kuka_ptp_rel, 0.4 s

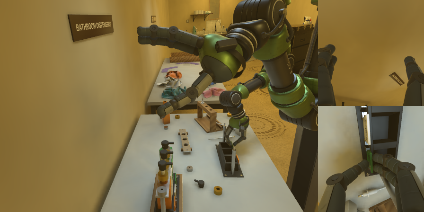R joints -33 -24 101 15 -101 32, 230 -107 57, 20 1 -98, 98 2 20, 6, tips 0 -12 145, 12 11 146, -12 11 147. L joints 35 3 141 -11 -86 -46, 512 495 571, 96 28 -8, -25 64 -73, 126, tips 0 75 145, 12 -74 147, -12 -74 147. Torso joints 838. Base. Camera 465 862 653, 11 -92 -37, -99 -9 -7

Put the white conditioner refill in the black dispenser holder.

R: PTP_REL {A1 -0.11, A2 -0.41, A3 1.76, A4 0.12, A5 -1.28, A6 0.46}
R: GRIP(27.0)
R: SET_thumb({thumb_x 0.0, thumb_y -11.7, thumb_z -0.3})
R: SET_index({index_x 0.0, index_y 10.3, index_z -0.1})
R: SET_middle({middle_x 0.0, middle_y 11.0, middle_z -0.1})
